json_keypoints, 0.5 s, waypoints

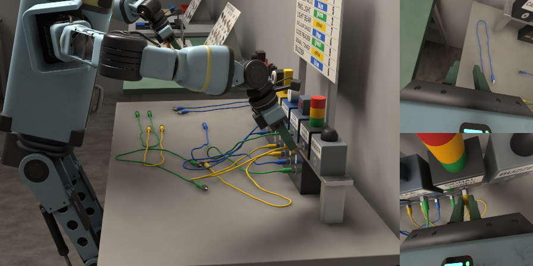R 587 -466 144, 52 0 -85, 2 -100 1, 13. L 365 416 196, 57 1 -82, 2 -100 0, 33. Base. Camera 248 -1784 649, 8 94 -33, 100 -9 0
{"right": {"points": [525.2, -465.6, 246.9, 587.2, -449.3, 144.2, 587.8, -481.8, 144.6]}, "left": {"points": [296.7, 415.2, 294.9, 365.1, 390.0, 195.9, 364.1, 442.8, 195.9]}, "base": [0.0, 0.0, 0.000]}

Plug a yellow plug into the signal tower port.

{"right": {"points": [538.2, -466.0, 247.1, 601.4, -456.0, 145.1, 601.7, -476.0, 145.3]}, "left": {"points": [297.7, 415.1, 294.7, 366.0, 389.9, 195.7, 365.0, 442.6, 195.7]}, "base": [0.3, 0.0, 0.000]}
